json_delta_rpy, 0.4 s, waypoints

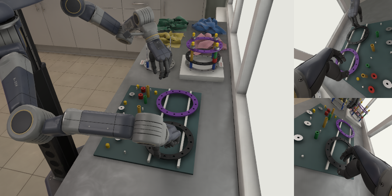R 581 -263 60, 0 0 -100, 20 98 0, 32, tips 15 23 125, 24 70 125, 7 70 125, -10 40 66, -22 39 60. L 505 63 143, 0 -1 -100, -76 65 -1, 32, tips 15 -23 124, 24 -71 125, 7 -70 126, -10 -40 66, -22 -39 59. Base. Camera 675 -721 641, -22 76 -62, 97 24 -4

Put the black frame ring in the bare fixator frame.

{"right": {"position": {"x": -0.1, "y": -0.1, "z": 0.0}, "rotation": {"roll": 0.1, "pitch": 0.1, "yaw": -0.1}, "thumb": {"thumb_x": 0.4, "thumb_y": -0.7, "thumb_z": 0.2}, "index": {"index_x": 0.1, "index_y": -0.5, "index_z": 0.1}, "middle": {"middle_x": -0.1, "middle_y": -0.4, "middle_z": -0.1}, "ring": {"ring_x": -0.1, "ring_y": 0.2, "ring_z": -0.6}, "little": {"little_x": 0.2, "little_y": 0.0, "little_z": 0.1}}, "left": {"position": {"x": 55.7, "y": -120.7, "z": -27.7}, "rotation": {"roll": 0.1, "pitch": 0.1, "yaw": -25.0}, "thumb": {"thumb_x": 0.1, "thumb_y": 0.3, "thumb_z": 0.0}, "index": {"index_x": 0.0, "index_y": -0.7, "index_z": -0.2}, "middle": {"middle_x": 0.1, "middle_y": -0.5, "middle_z": -0.1}, "little": {"little_x": 0.2, "little_y": 0.0, "little_z": 0.0}}}
